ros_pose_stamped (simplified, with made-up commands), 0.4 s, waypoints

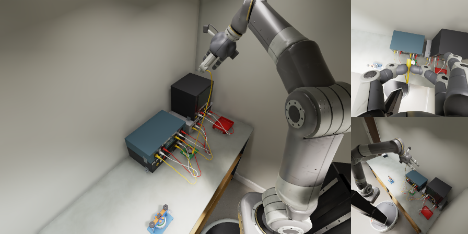R 356 -455 659, 49 -16 -86, -37 -93 -4, 4, tips 0 -16 159, 30 94 176, 0 11 161, -30 94 176. Base. Camera 379 271 1017, 10 -74 -67, -99 -13 -1
pose: {position: {x: 0.3558, y: -0.4549, z: 0.6585}, orientation: {x: 0.945, y: -0.188, z: 0.267, w: 0.031}}
gripper: {position: 0.0038}
thumb: {thumb_x: 0.0000, thumb_y: -0.0160, thumb_z: 0.1587}
index: {index_x: 0.0303, index_y: 0.0944, index_z: 0.1760}
middle: {middle_x: 0.0000, middle_y: 0.0111, middle_z: 0.1611}
ring: {ring_x: -0.0303, ring_y: 0.0942, ring_z: 0.1761}
base: {forward: 0.0000, left: 0.0000, turn_left: 0.000}

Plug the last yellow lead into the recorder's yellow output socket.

pose: {position: {x: 0.2977, y: -0.4684, z: 0.5809}, orientation: {x: 0.948, y: -0.194, z: 0.251, w: 0.013}}
gripper: {position: 0.0000}
thumb: {thumb_x: 0.0000, thumb_y: 0.0069, thumb_z: 0.1417}
index: {index_x: 0.0303, index_y: 0.0940, index_z: 0.1759}
middle: {middle_x: 0.0000, middle_y: -0.0230, middle_z: 0.1331}
ring: {ring_x: -0.0303, ring_y: 0.0946, ring_z: 0.1760}
base: {forward: 0.0001, left: 0.0000, turn_left: 0.000}
